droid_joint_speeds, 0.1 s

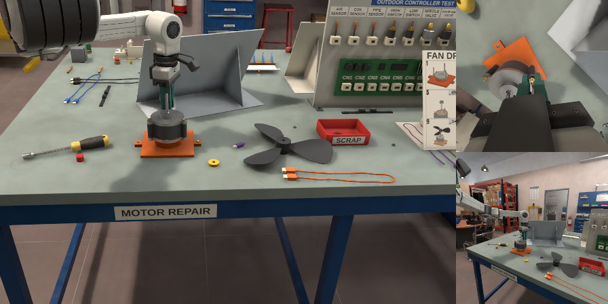R joints -41 70 89 77 -71 -87 -120, 865 -17 986, 0 0 -100, 99 -11 0, 12. Torso joints 566. Base. Camera -211 -298 1479, 86 8 -51, 11 -99 4

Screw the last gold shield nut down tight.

[-0.02, 0.11, 0.15, 0.03, -0.13, 0.14, 0.91, 1.00, 0.001, 0.000, 0.000, 0.00]
